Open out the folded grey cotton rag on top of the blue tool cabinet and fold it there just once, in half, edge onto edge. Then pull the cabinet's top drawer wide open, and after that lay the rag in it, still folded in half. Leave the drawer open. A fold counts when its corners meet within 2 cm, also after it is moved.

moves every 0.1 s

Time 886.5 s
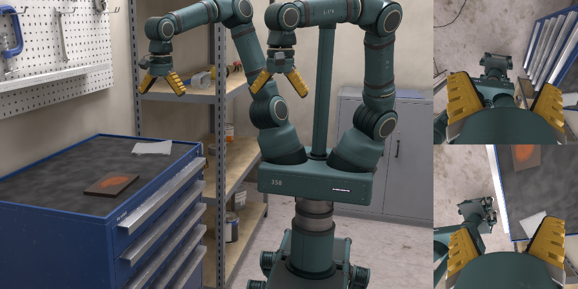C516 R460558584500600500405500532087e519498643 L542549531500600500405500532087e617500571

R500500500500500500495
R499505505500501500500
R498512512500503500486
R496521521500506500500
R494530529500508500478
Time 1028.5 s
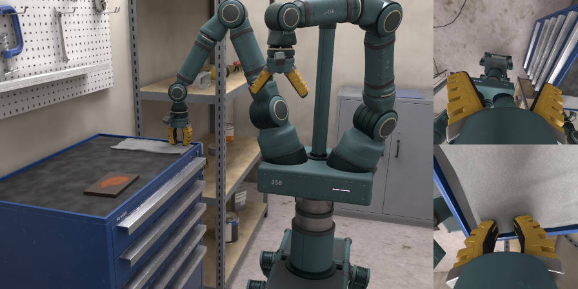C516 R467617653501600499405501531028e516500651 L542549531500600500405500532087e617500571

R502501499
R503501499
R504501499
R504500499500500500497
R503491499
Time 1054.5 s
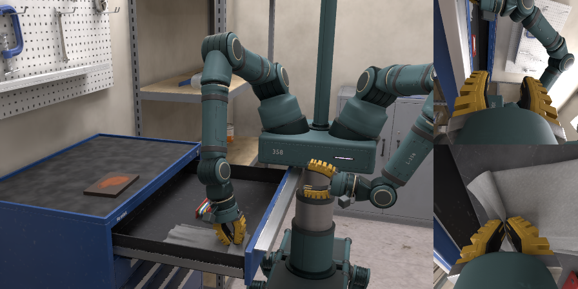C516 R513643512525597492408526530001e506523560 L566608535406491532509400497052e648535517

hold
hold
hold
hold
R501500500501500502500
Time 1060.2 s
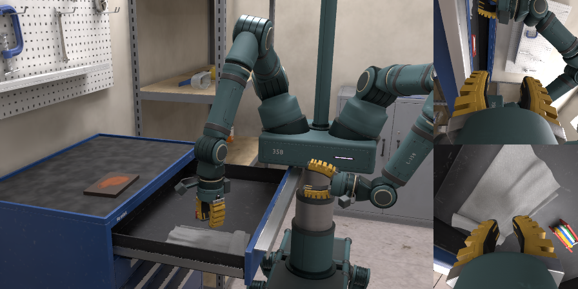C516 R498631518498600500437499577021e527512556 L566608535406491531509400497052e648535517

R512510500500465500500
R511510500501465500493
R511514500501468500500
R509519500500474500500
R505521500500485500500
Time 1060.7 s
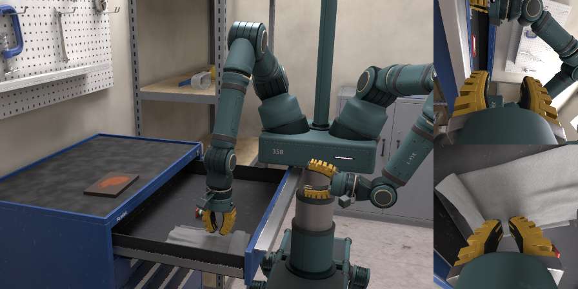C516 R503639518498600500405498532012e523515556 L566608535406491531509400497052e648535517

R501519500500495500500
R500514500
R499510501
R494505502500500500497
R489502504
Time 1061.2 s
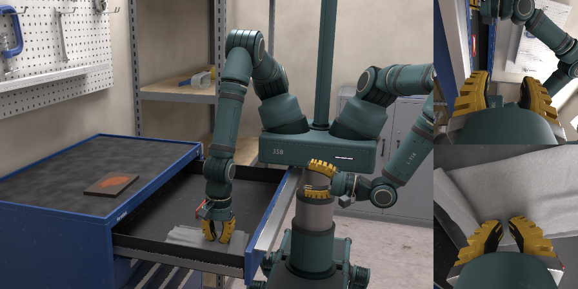C516 R502644518498600500405498530012e521521554 L566608535406491531509400497052e648535517

R485501505
R483501506
R482501506
R482501506
R483501505
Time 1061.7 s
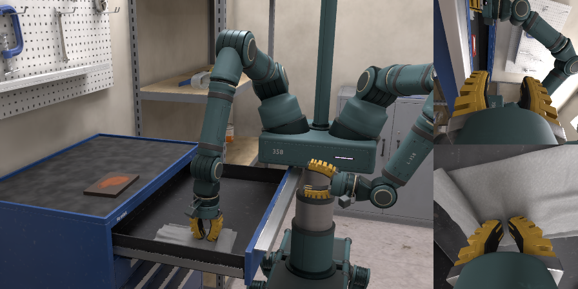C516 R494644521498600500405499530010e515521556 L566608535406491531509400497052e648535517

R486501505500501500496
R491501504500501500509
hold
hold
hold
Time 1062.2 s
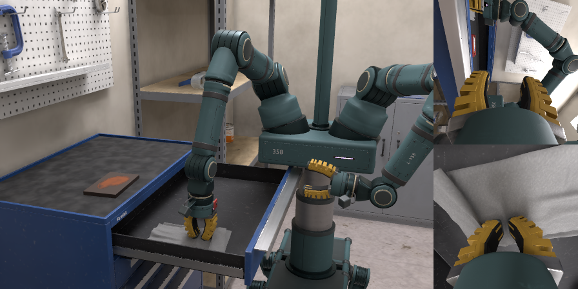C516 R491644522499600500405499531011e512521557 L566608535406491531509400497052e648535517

hold
hold
R500501500500500497508
R500501500499500495518
R502500499
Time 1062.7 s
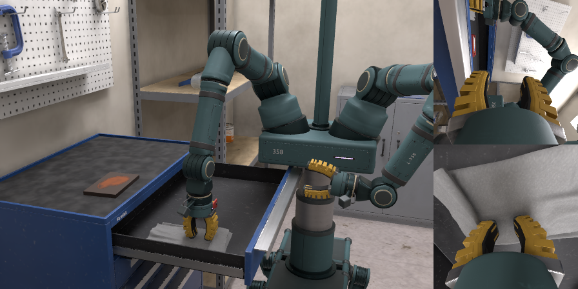C516 R491644522503600499405503531030e510521559 L566608535406491531509400497052e648535517

R505500498500500500509
R509501497
R509501497500500501508
R508501498500500501500
R508501498500500501509
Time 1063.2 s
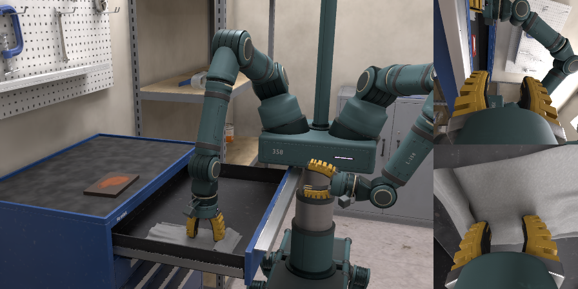C516 R495644521501600499405501531058e513521557 L566608535406491531509400497052e648535517

R509501497
R508501497500500500509
R508502497
R507503498500500500509
R507503497
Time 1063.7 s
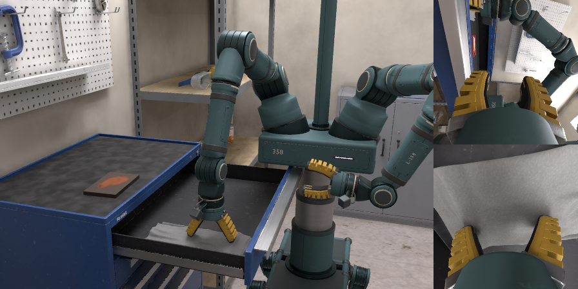C516 R499645519500600499405501531081e516521556 L566608535406491531509400497052e648535517

R508503497
R508503497500500501500
R507502498
R504493499
R501482500500501500496
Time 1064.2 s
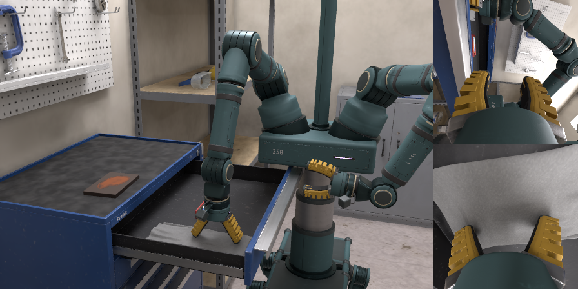C516 R502644518499600499405500531081e519521554 L566608535406491531509400497052e648535517

R497471500500507500500
R494468501501515500494
R489476500500524500500
R485486500500532500500
R483492500500536500496
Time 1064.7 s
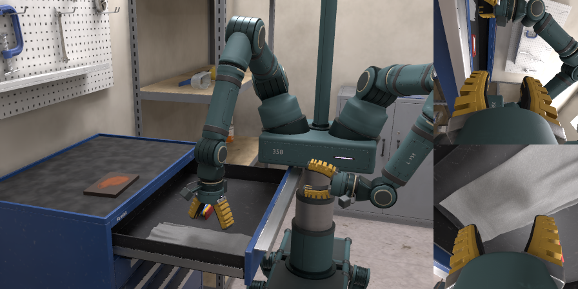C516 R498632519499600500420500560076e522512558 L566608535406491531509400497052e648535517

R483492500500537500493
R484492501500537500500e508501497
R484493501500537500495
R484493500499536500500
R483493501499536501496
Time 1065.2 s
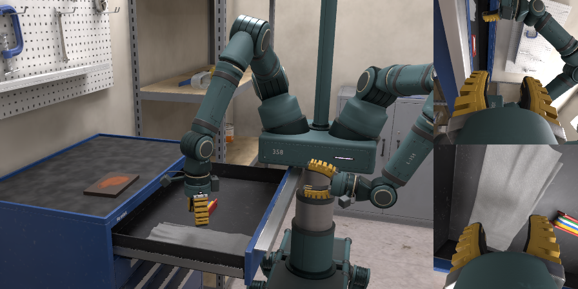C516 R488628519499600499481500598064e525513557 L566608535406491531509400497052e648535517

R484493501500535501500
R485493501500534500497
R488494500500527500500
R490496500500520500500
R496498500500510500500
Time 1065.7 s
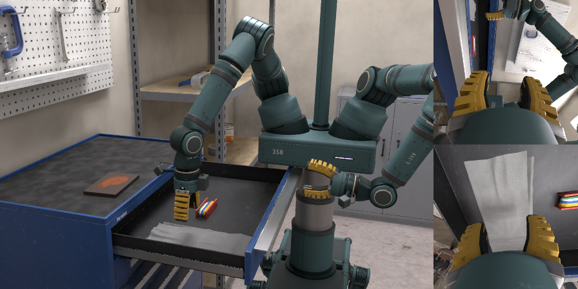C516 R482625519499600500530500595062e527514555 L566608535406491531509400497052e648535517

hold
hold
hold
R490504503500501500500
R479509505500503500497
R465515508501505500500
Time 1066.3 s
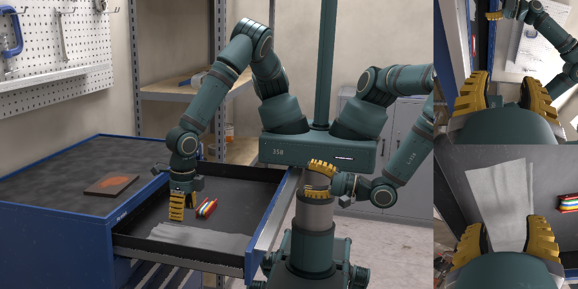C516 R478626520499600500533500594062e524516555 L566608535406491531509400497052e648535517

R459520509501506500500
R463524509500506500500
R474527507
R485527504499502500500
R493524502
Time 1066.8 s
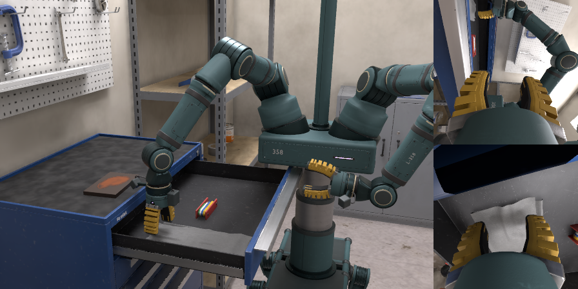C516 R462639524499600501540500592060e512529555 L566608535406491531509400497052e648535517

R498518500
R499511500500500501504
R500505500
R500502500500500500500
hold
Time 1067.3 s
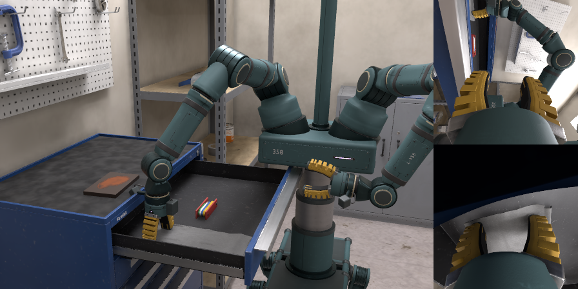C516 R461644524499600501541500591065e510533554 L566608535406491531509400497052e648535517

R500500501500500500504
R501500502
R501501502
R501502503
R501502504
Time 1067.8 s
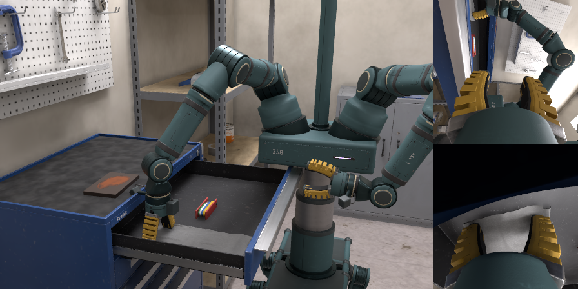C516 R462644525499600501541500591070e510533554 L566608535406491531509400497052e648535517

hold
R501500501
R502494500
R503486499e508489500
R506479498500499500500
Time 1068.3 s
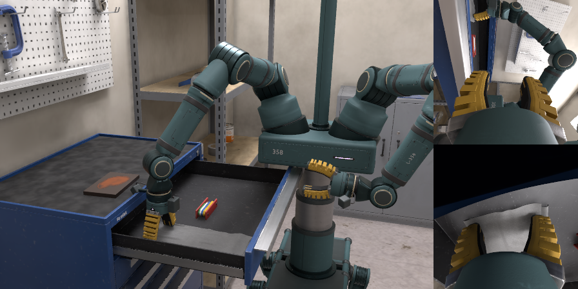C516 R462643526499600501541500591070e511530554 L566608535406491531509400497052e648535517

R510476497500498500500
R519476495500497500500
R527478493500496500500
R532480492500495500500
R531482493500495500503
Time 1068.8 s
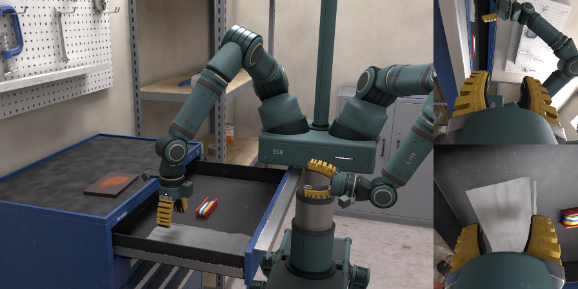C516 R471631523499600500536500593070e520519555 L566608535406491532509400497052e648535517

R526486495500496500500
R518490496
R509495498500499500500
hold
hold
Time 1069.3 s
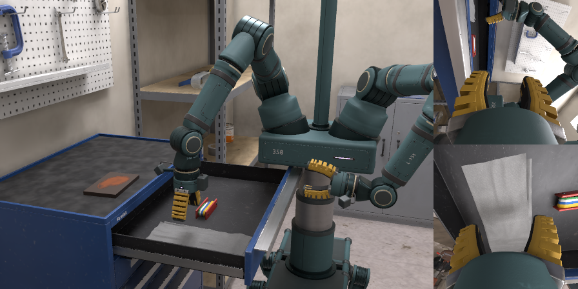C516 R481626521498600500531501595074e526514556 L566608535406491531509400497052e648535517

hold
hold
hold
R498501502500493500494
R495501505501485500486
R492501508501476500500
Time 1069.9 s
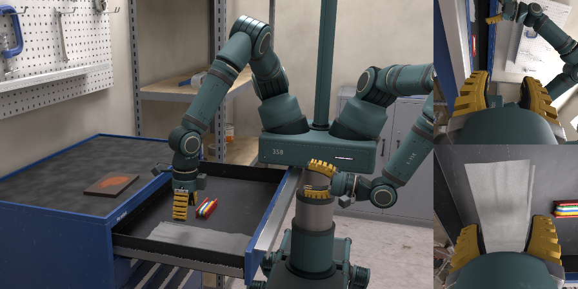C516 R480626522498600500522500598071e525513556 L566608535406491531509400497052e648535517

R491502510500469500480
R489502512500465500500
R489502513501464500490
R490501512501465500500
R490502511501464500490
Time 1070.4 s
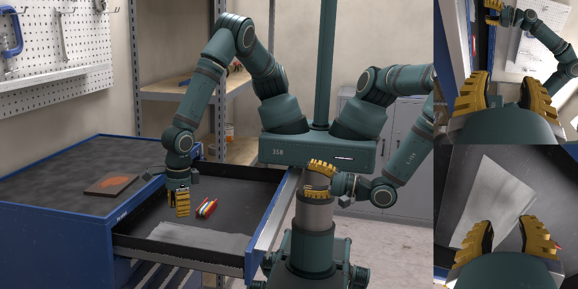C516 R475627528498600500455499590040e514511562 L566608535406491531509400497052e648535517

R489502512500463499500
R489502512500465499489
R489501512501465500500e483498512
R490503512501465500494e485500510
R490510510500470500500
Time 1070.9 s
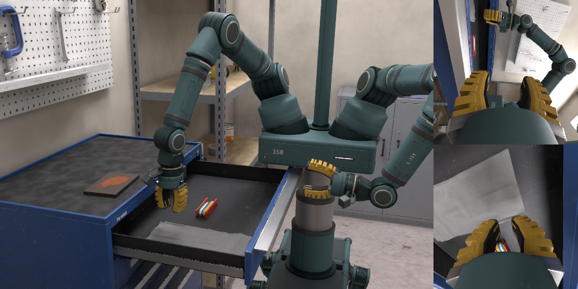C516 R469628535499600500411499545023e504510569 L566608535406491531509400497052e648535517

R489517509500478500500
R491520506500488500500
R495517502500496500500
R497510501
hold
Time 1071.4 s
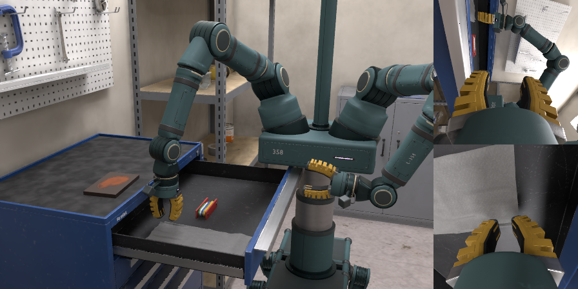C516 R466636537499600500405499531022e497516570 L566608535406491531509400497052e648535517

hold
hold
R500507500500500499500
R499513500
R499516500500500498500
R499513500499500498500
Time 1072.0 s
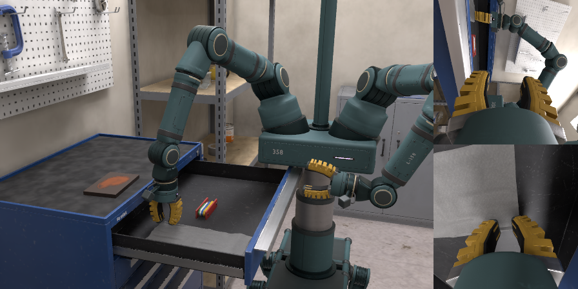C516 R466640537500600500405500531022e495519569 L566608535406491531509400497052e648535517

R500510500
R500507500500500500494
hold
hold
R500500500500500500490
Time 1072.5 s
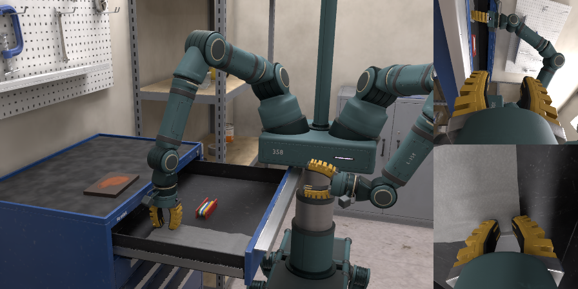C516 R465643537501600500405501531021e494522569 L566608535406491531509400497052e648535517

hold
hold
R500500500500500500497
R501500500
R502501500
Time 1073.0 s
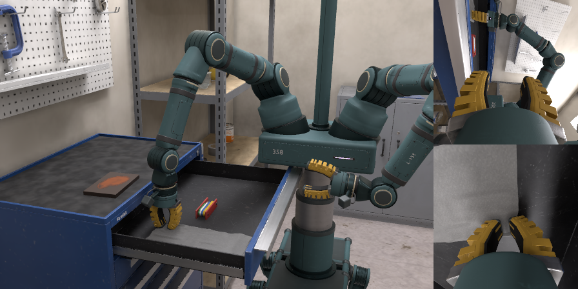C516 R465644537501600500405501531013e494522569 L566608535406491531509400497052e648535517

R503501499
R504501499
hold
R501499500
R500491500
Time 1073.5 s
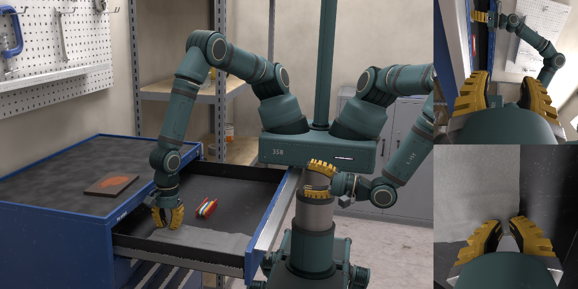C516 R467644537501600500405501531013e495522568 L566608535406491531509400497052e648535517

R501482499500500500503
R507473496
R514469493500500500513
R525468488500500501500
R532470485500500501515
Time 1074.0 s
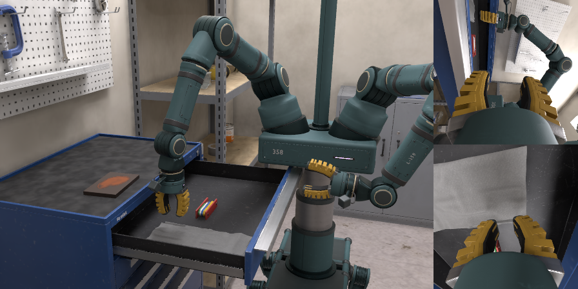C516 R471632534501600499405501531028e501511570 L566608535406491531509400497052e648535517

R537470483501500501500
R535471483501500501503
R529477486
R519485491500500501500
R510492495
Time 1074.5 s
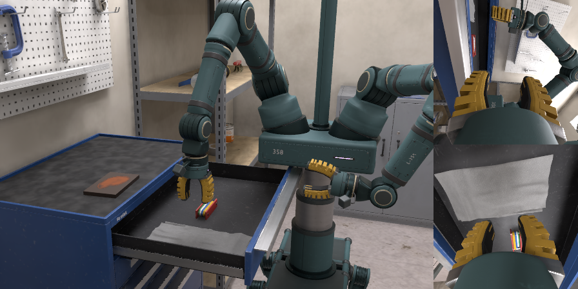C516 R487618527499600500405499531042e515501569 L566608535406491532509400497052e648535517

hold
hold
hold
hold
R500492500
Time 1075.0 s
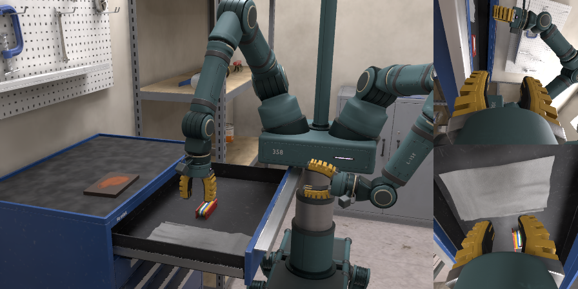C516 R489617526498600500405499531042e516500569 L566608535406491531509400497052e648535517

R500482501500500500507
R500470506
R500464514500500500508
R500465527
R499471539
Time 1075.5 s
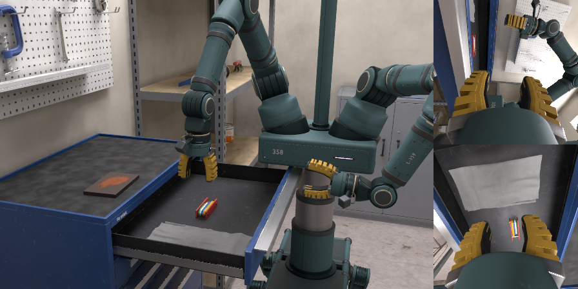C516 R489602532498600499405499531051e518489579 L566608535406491532509400497052e648535517

R498475546
R497476548
R498478546
R498480541e502481537
R498485531e502487529
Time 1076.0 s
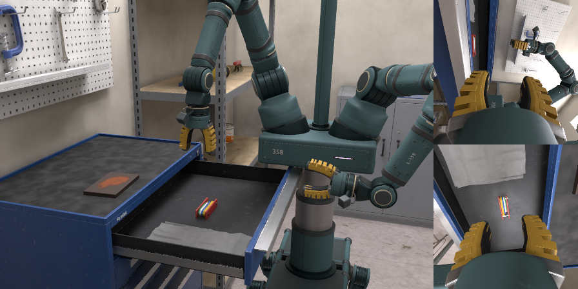C516 R488591553498600499405499531051e518476601 L566608535406491532509400497052e648535517

R499490520
R499496510
hold
R500500500501500500500
hold
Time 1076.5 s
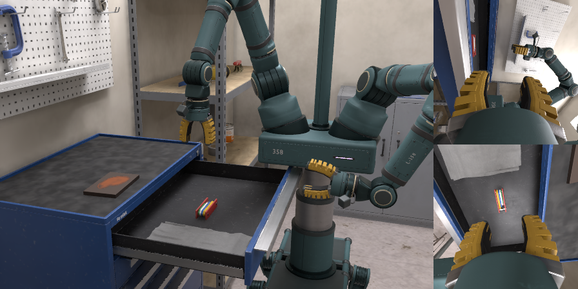C516 R488587561499600500405499531051e518474607 L566608535406491531509400497052e648535517

R500500500
hold
hold
hold
hold
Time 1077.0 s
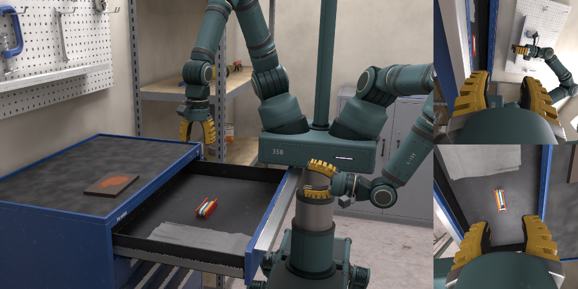C516 R488587561499600500405499531051e518474607 L566608535406491531509400497052e648535517

hold
hold
hold
hold
hold
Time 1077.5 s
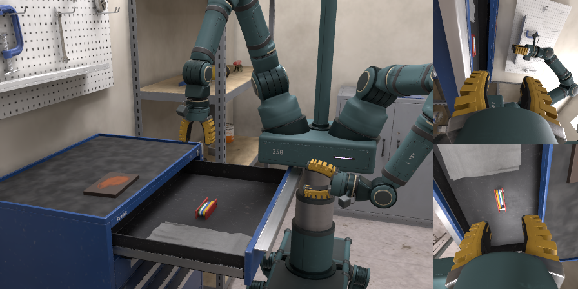C516 R488587561499600500405499531051e518474606 L566608535406491531509400497052e648535517

done
